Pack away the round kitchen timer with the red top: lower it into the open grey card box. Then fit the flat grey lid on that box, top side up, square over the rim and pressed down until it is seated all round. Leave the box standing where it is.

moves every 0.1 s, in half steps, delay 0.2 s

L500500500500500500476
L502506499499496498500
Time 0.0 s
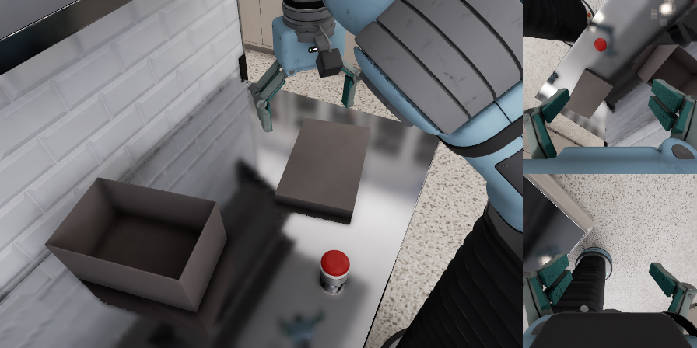C547 R647641459500600500597500525120e661603404 L511588361500600500403500475120e525531302

L501518497496492495500
L501532497492488493500
L501542497489484490500
L501552497486478489500
L502560495485474487500
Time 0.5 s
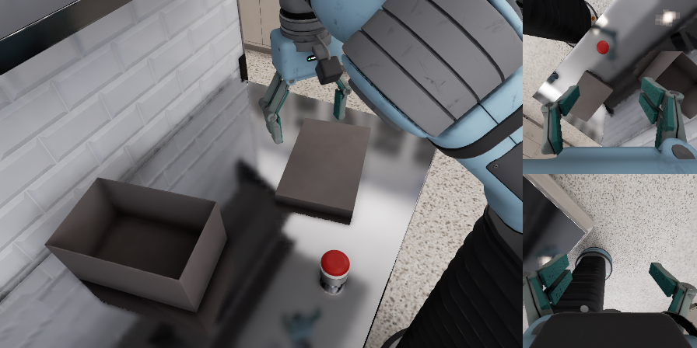C547 R647641459500600500597500525120e661603404 L511593361504600496405503469096e524532304

L504564494484472485500
L504566494484472485500
L503566492484472485500
L505568491484470485500
L505566491484470485500
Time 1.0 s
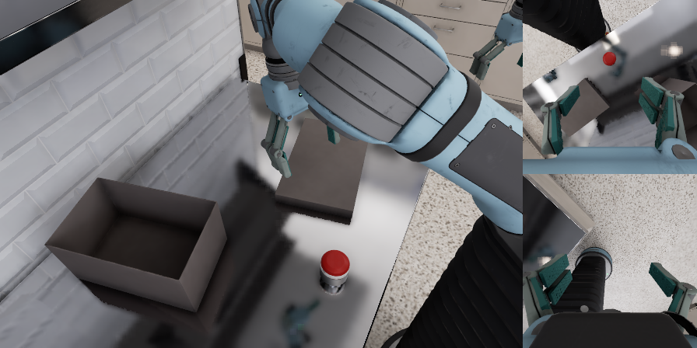C547 R646641459500600500597500525120e661603404 L512609359519597485416508447096e517540310

L505568491485472487500
L506568488485472487500
L506566488485472487500
L505566487485470487500
L507566486485470487500
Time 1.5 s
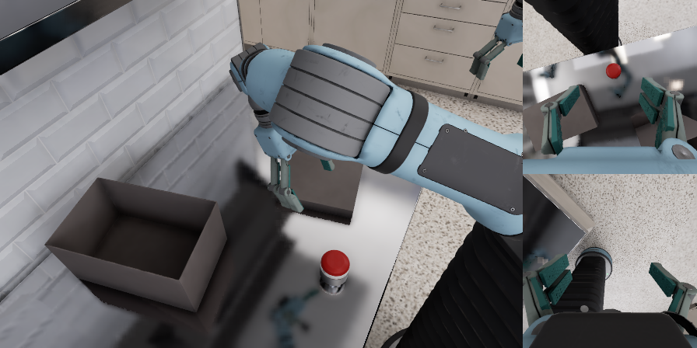C547 R646641459500600500597500525120e661603404 L513627357537590479434509425096e511550316

L507564486486472489500
L507560486487472491500
L506554484489474490500
L507548486489478492500
L505540487492482493500
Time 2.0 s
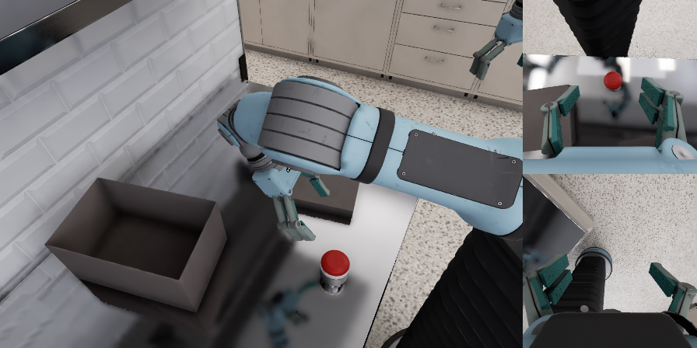C547 R646641459500600500597500525120e661603404 L515644353553582479457505410096e507561321

L504534489493484494500
L503526492494488496500
L504520494495490498500
L502512495
L501504497500498500500
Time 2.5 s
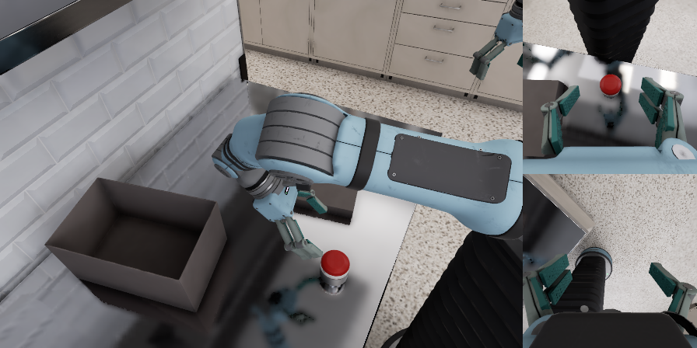C547 R646641459500600500597500525120e661603404 L516653350562577482471500404096e506568324

hold
hold
hold
R502504499 L500506500
R500518500e500518500 L500520500e500518500
R500536500e500536500 L500536500e498536496
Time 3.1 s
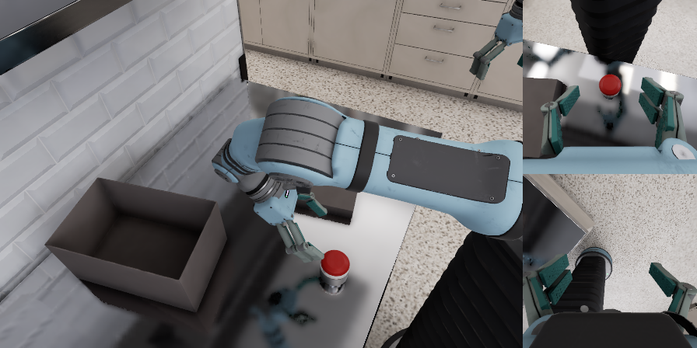C547 R646641459500600500597500525120e661603404 L516654350562576482473500404096e505569324

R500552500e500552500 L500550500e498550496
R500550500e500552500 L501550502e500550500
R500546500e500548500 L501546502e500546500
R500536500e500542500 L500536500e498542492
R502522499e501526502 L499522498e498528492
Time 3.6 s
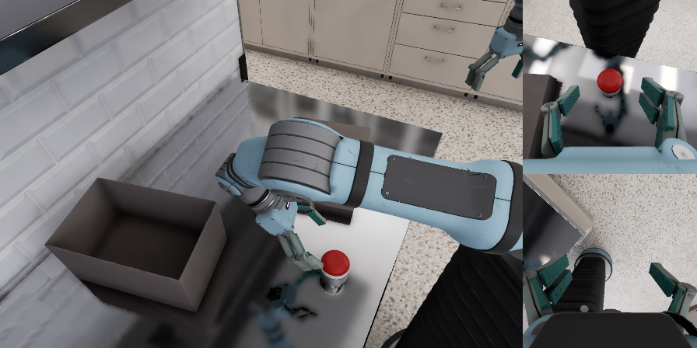C547 R646651459500600500597500525120e661612404 L516664350562577482473500404096e505578325

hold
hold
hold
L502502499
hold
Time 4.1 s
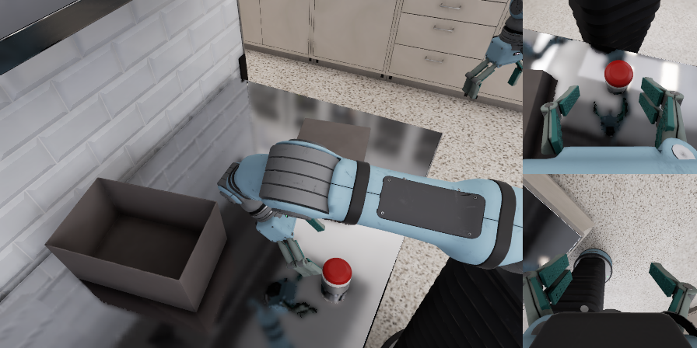C547 R647656459500600500597500525120e661618404 L516669350562577483473500404096e505584324

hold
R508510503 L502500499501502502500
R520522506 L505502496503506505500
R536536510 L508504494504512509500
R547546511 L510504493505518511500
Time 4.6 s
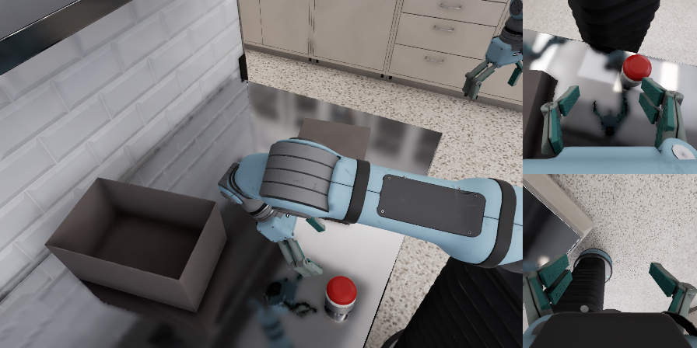C547 R647656459500600500597500525120e661618404 L516670350562577482473500404096e505584324

R550548512 L510504493506520513500
R545544510 L509506491506520513500
R535534508 L509506491503518512500
R524526504 L507504492502514508500
R515516504 L506502493503512505500
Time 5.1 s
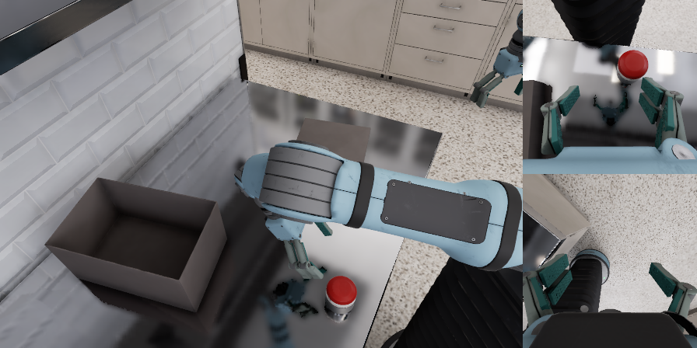C547 R658668462500600500597500525120e668621404 L518671348551583478458501409096e505581320

L505502496503510505500
hold
L500500500501502502500
L500500500
hold
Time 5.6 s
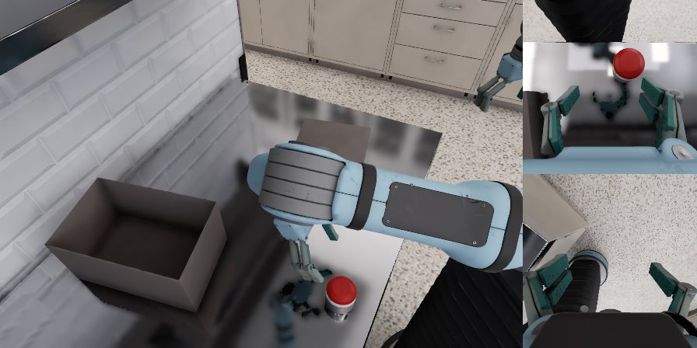C547 R661671463500600500597500525120e670622404 L520672346543587474450500414096e505580319

hold
L501500497500504500500
L504500494500508500500
L505500491500514500500
L506500488500520500500
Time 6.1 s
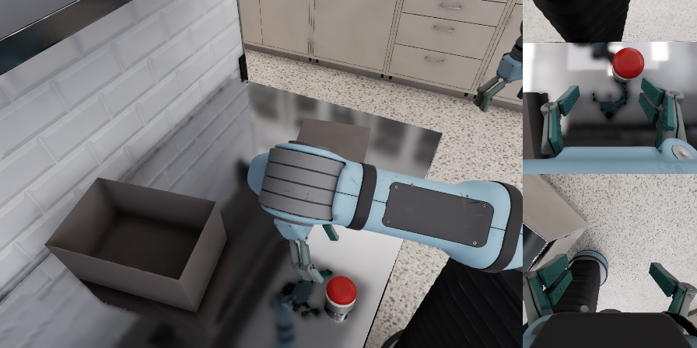C547 R661671463500600500597500525120e670623404 L520672346542587474448500415096e505580319

L507500486500526500500
L508500483500530500500
L508498483500532500500
L508498483499530498500
L507498486499528498500
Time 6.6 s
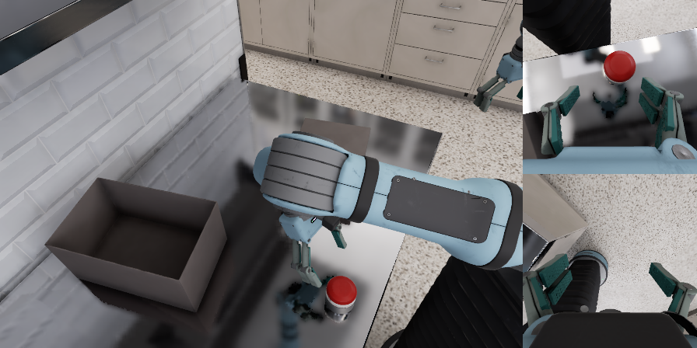C547 R661671463500600500597500525120e670623404 L521672343536587466431500428096e506578321

L505500487500524500500
L504500489500520500500
L503500492500518500500
L504498494499514498500
L502498495500510500500
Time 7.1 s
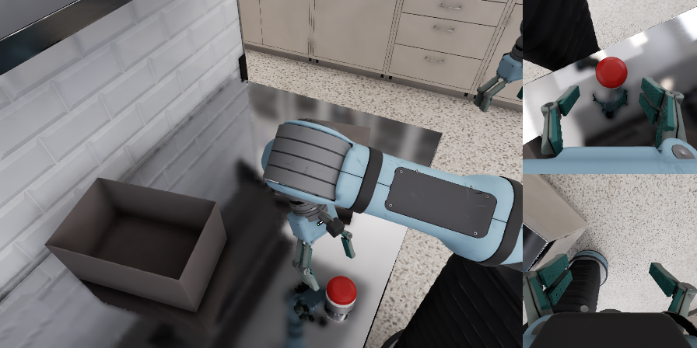C547 R661671463500600500597500525120e670623404 L523672340528587459417500445096e507576324

L503500496500506500500
hold
hold
hold
L503512492
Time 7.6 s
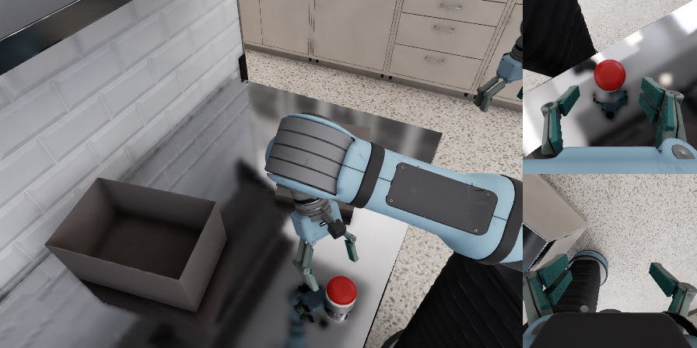C547 R661671463500600500597500525120e670623404 L523672339525587457413500451096e508576325

L507524486
L510536480
L512542479
L512540479
L511536481
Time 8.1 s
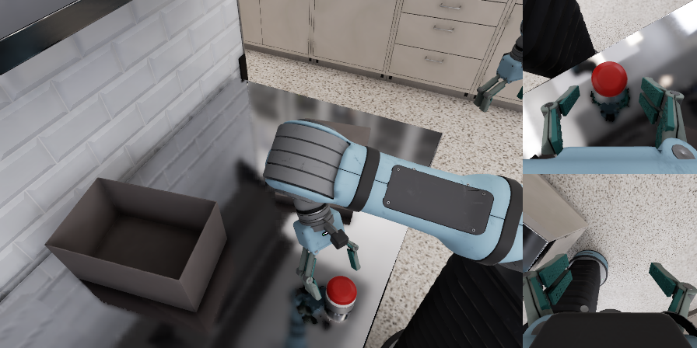C547 R661671463500600500597500525120e670623404 L525677336525586456413500451096e507578326

L508528485
L506522490
L504512494
hold
hold
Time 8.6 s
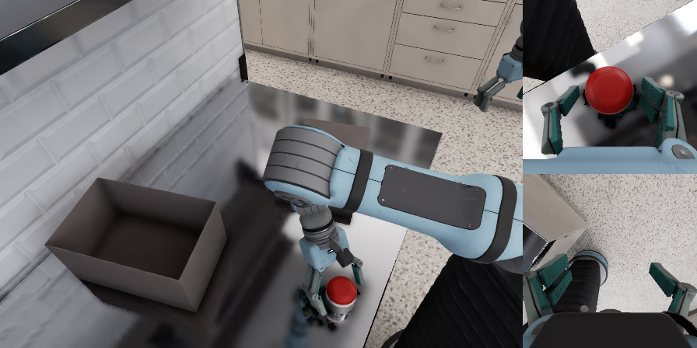C547 R661671463500600500597500525120e670623404 L527685332525586456413500451096e507583328

hold
L500498500500500500462
hold
hold
hold
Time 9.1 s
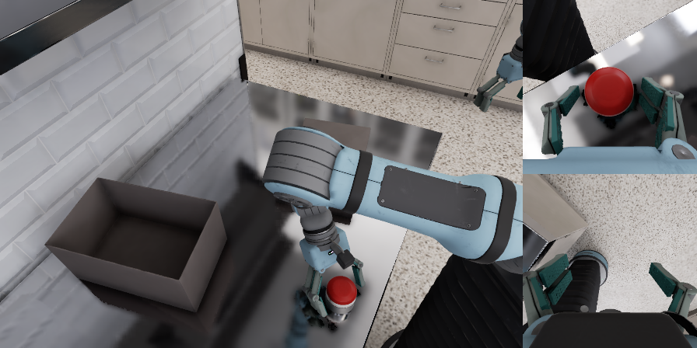C547 R661671463500600500597500525120e670623404 L527685331525587457413500451092e507583328

hold
L500500500
L498492501500502500500
L492476502500504500496
L482464504500512500500
L468460506498520501500
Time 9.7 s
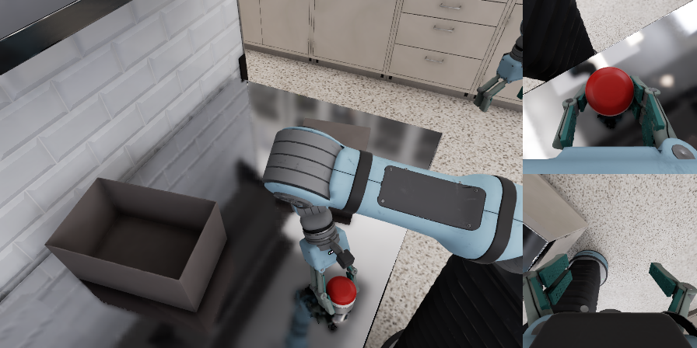C547 R661671463500600500597500525120e670623404 L527685331525587457413500451061e506583328

L454462511498528501500
L443460516498536501500
L437458516498538501500
L433454518499540503500
L435456517499540503500
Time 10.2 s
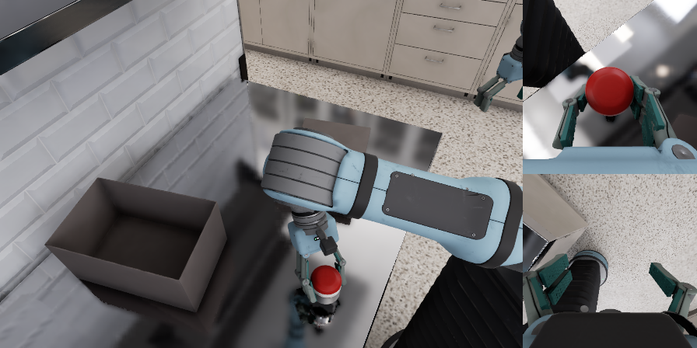C547 R661671463500600500597500525120e670623404 L518675334516587453405501469061e507578324

L435456517499540503500
L435454517498540501500
L433452518500540500500
R502500499 L434456520500540500500
L434456520499540503500
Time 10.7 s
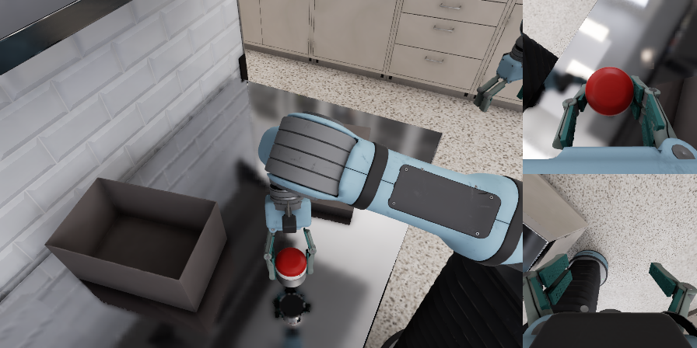C547 R661671463500600500597500525120e670623404 L502665338500587450400500500061e508573323

L434454520499540503500
L433454523499540503500
L435456522499538503500
L435458522499540503500
L431460523501540502500
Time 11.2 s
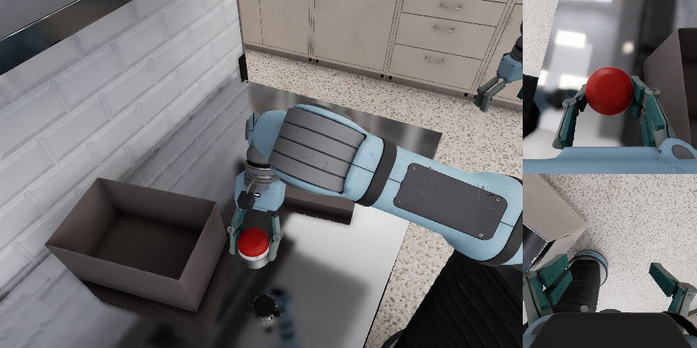C547 R661671463500600500597500525120e670623404 L483652343482587454407501537061e510569322

L431462523501540502500
L431466522501542502500
L432472521499540503500
L429476523499540503500
L429480523501540502500
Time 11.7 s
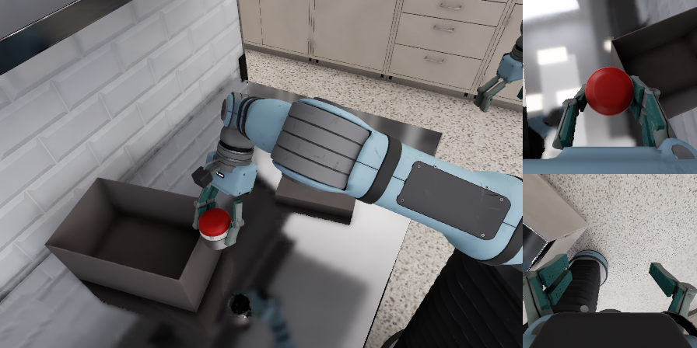C547 R661671463500600500597500525120e670623404 L466643349468587463425501566061e510568321

L430486520501540502500
L429492518501540502500
L430494515501542502500
L431494513501542502500
L434498511499540503500
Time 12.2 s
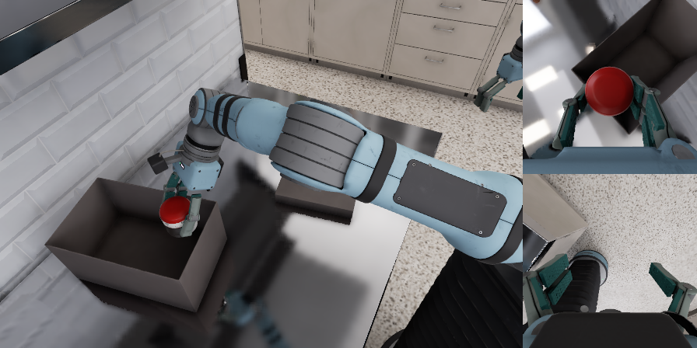C547 R661671463500600500597500525120e670623404 L448639354458587476452501588061e510570324

L440500508499538503500
L448498507502534504500
L456498505502532504500
L464500504502528504500
L471502500501524502500
